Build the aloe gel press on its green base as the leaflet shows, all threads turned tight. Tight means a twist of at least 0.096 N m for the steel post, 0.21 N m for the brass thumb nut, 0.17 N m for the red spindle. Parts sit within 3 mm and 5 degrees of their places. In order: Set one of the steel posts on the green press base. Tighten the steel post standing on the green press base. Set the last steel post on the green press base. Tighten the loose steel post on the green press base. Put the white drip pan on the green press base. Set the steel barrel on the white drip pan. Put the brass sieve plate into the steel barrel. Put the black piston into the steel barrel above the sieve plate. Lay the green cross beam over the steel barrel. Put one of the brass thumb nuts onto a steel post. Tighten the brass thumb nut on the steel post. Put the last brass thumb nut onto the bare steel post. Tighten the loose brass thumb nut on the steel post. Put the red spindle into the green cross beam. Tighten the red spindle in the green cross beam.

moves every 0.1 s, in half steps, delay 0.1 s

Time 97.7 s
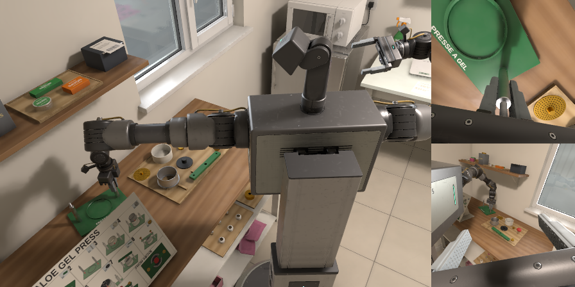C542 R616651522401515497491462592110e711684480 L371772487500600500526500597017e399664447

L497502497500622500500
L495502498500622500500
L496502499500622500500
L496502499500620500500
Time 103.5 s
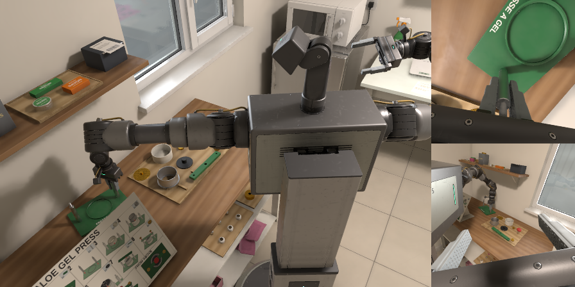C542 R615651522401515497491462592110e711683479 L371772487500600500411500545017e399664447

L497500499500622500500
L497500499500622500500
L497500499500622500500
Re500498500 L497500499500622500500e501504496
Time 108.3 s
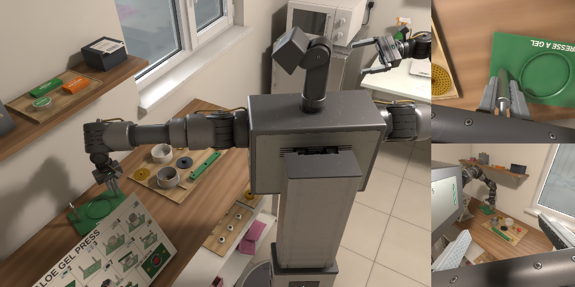C542 R615651522401515497491462592110e711684479 L371772487500600500422500438017e399665447

L499500498500508500500
L499500498500550500500
L499500498500596500500
L499500498500618500500
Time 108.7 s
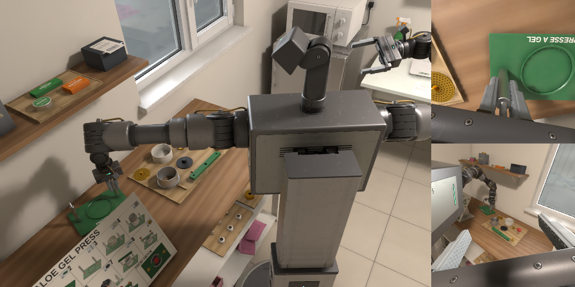C542 R615651522401515497491462592110e711684479 L371772487500600500405500469017e399665447

L499500498500622500500
L499500498500622500500
L499500498500620500500
L497500499500620500500
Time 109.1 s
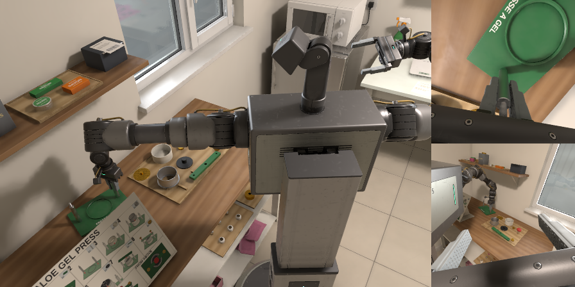C542 R615651522401515497491462592110e711684479 L371772487500600500411500546017e399664447

L497500499500622500500
Re500498500 L497500499500622500500e501504497
L497500499500622500500
L497500499500620500500
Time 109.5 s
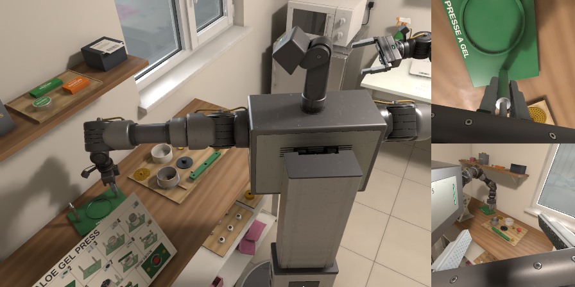C542 R615651522401515497491462592110e711683479 L371772487500600500481500598017e399664447

L497500499500620500500
L497500499500620500500
L497500499500622500500
L497500499500622500500
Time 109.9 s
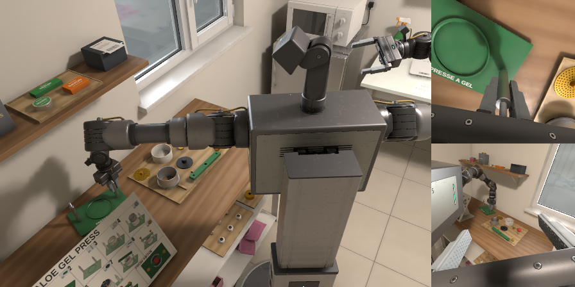C542 R615651522401515497491462592110e711683479 L371773487500600500564500577017e399664447

L497500499500622500500
L497500499500624500500
L497500499500622500500
L499500498500620500500
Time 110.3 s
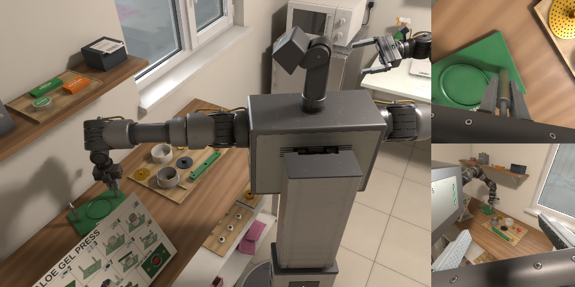C542 R615651522401515497491462592110e711683479 L371773487500600500599500486017e399663448

L499500498500622500500
L499500498500622500500
L499500498500612500500e500506500
L499500498500572500500
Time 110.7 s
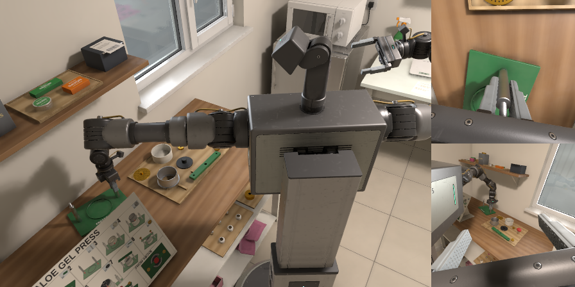C542 R615651522401515497491462592110e711683479 L371773487500600500560500420017e399663448

hold
hold
hold
L499500498500500500513
hold
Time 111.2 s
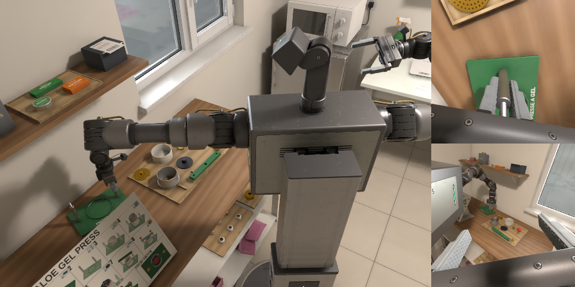C542 R615651522401515497491462592110e711684480 L371773487500600500542500409017e399663448

hold
hold
hold
L501500502
L501500502500472500500
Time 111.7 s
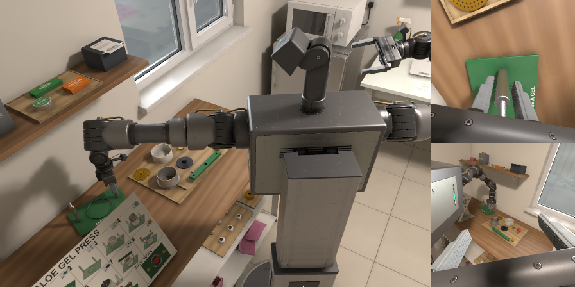C542 R615651522401515497491462592110e711684480 L370773486500600500542500409030e399663448

L500500500500424500500
L500500500500392500500
L500500500500382500500
L500500500500378500500
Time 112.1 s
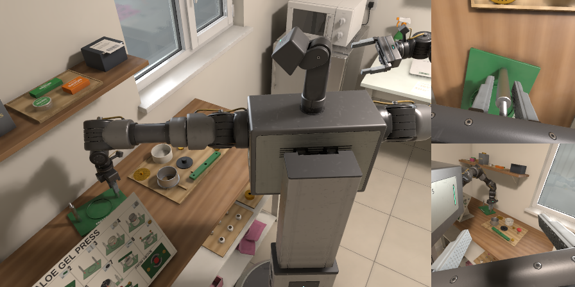C542 R615651522401515497491462592110e711684480 L371773487500600500585500447030e399664448

L500500500500378500500
L500500500500378500500
L500500500500378500500
L500500500500378500500
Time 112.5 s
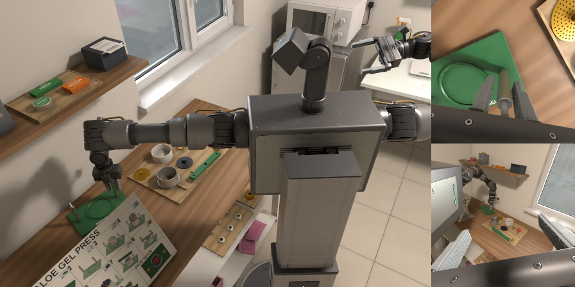C542 R615651522401515497491462592110e711684480 L370773487500600500594500533030e399664448

L500500500500378500500
L500500500500380500500
L500498500500378500500
L500498500500378500500
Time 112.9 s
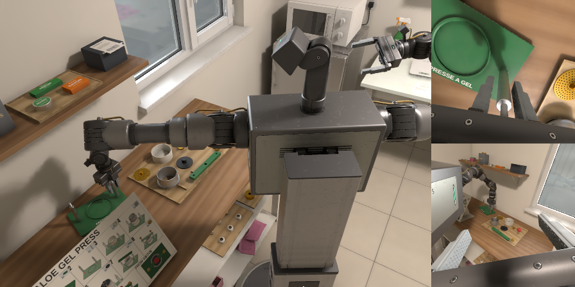C542 R615651522401515497491462592110e711684480 L370773487500600500543500590030e399664448

L502500499500378500500
L502500499500380500500e499508498
L500500500500380500500
L500500500500378500500
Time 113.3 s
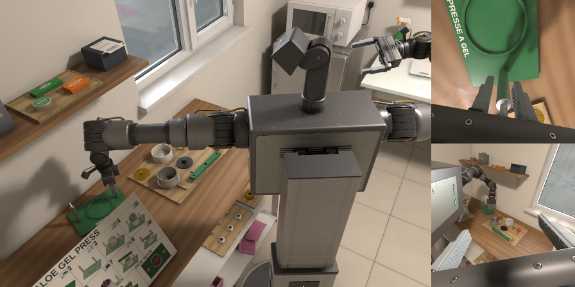C542 R615651522401515497491462592110e711684480 L371773487500600500456500590030e399664447

L499500498499380498500
L500500500500378500500
L500500500500378500500
L500500500500380500500
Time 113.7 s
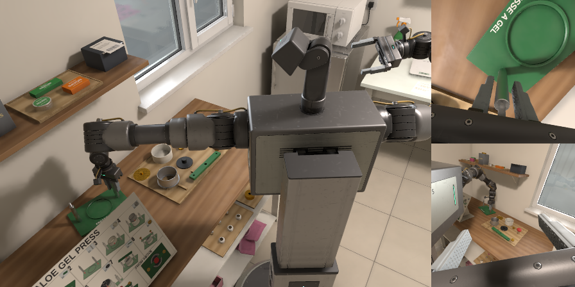C542 R615651522401515497491462592110e711684480 L370773487500600500402500521030e399665447

L500498500500378500500
L502500499500404500470
L502500499500452500500
hold
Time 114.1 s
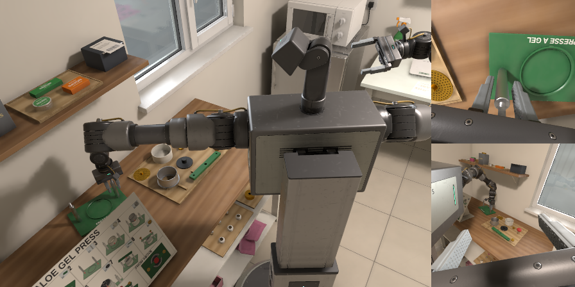C542 R615651522401515497491462592110e711684480 L371773487500600500420500439030e399665447

hold
hold
hold
L497500499500528500500
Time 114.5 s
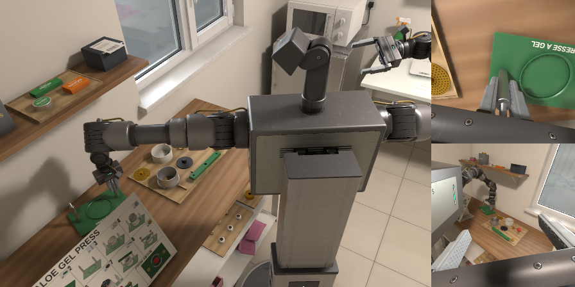C542 R615651522401515497491462592110e711684480 L371773487500600500421500438017e399665447

L497500499500574500500
L497500499500608500500
L497500499500622500500
L497500499500624500500
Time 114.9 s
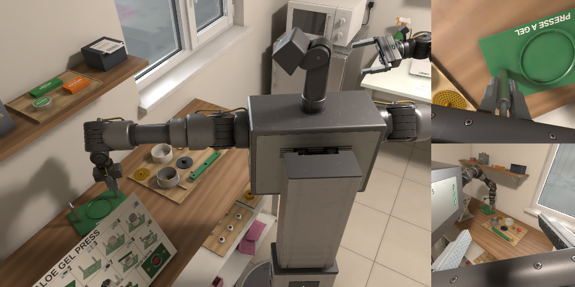C542 R615651522401515497491462592110e711684480 L371773487500600500400500490017e399664447

Re498500501 L498500501500624500500e499506498
L500500500500622500500
L500500500500624500500
L499500498500622500500
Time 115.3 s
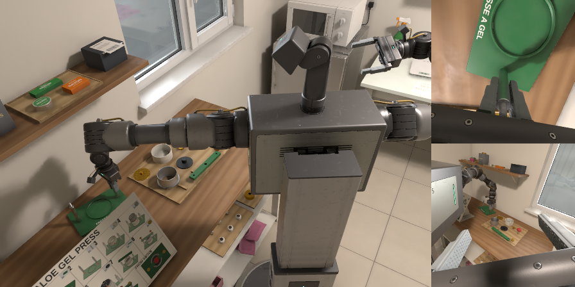C542 R615651522401515497491462592110e710684480 L371773487500600500431500573017e399665447

L499500498500620500500
L499500498500622500500
L499500498500622500500
L499500498500620500500
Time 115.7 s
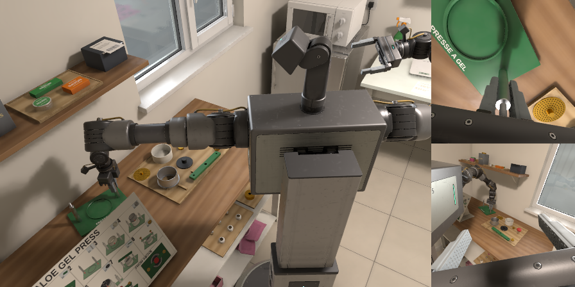C542 R615651522401515497491462592110e710684480 L371773487500600500514500599017e399664447

L499500498500620500500
L499500498500622500500
L499500498500622500500
L499500498500622500500
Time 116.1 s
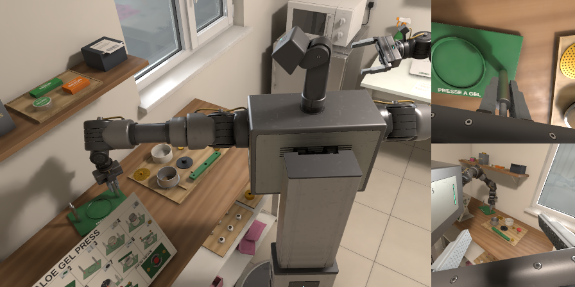C542 R615651522401515497491462592110e710684480 L371773487500600500586500551017e399664448

L499500498500622500500
L499500498500624500500
L499500498500622500500
Re500498500 L499500498500622500500e501504496
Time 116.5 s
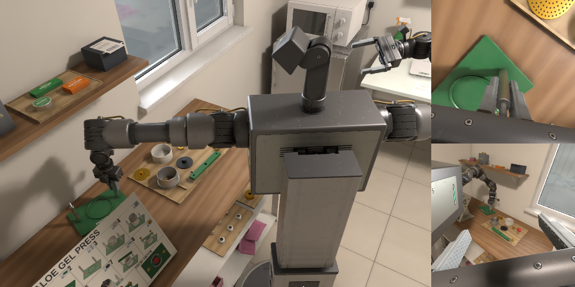C542 R615651522401515497491462592110e710684480 L371773487500600500593500464017e399663448

L497500499500620500500
L497500499500594500500
L497500497500548500500
hold
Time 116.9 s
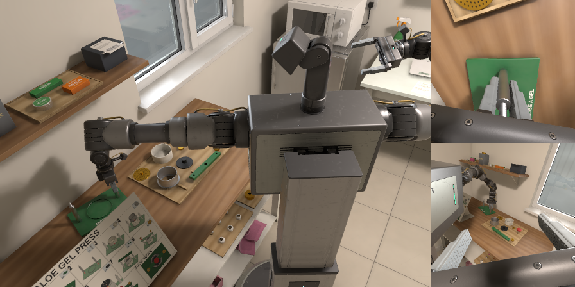C542 R615651522401515497491462592110e711684480 L371773487500600500544500410017e399664448

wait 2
L497500499500500500513
hold
L497500499500498500500
hold
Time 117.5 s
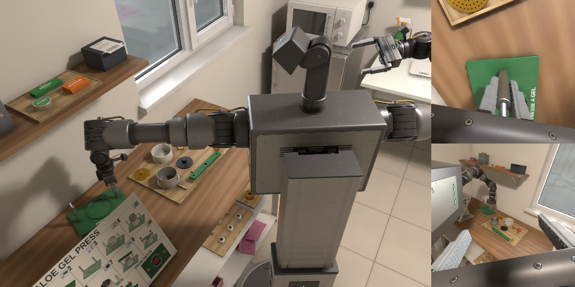C542 R615651522401515497491462592110e711684480 L371773487500600500541500409023e399664448

hold
hold
L502498499500474500500
L500500500500426500500
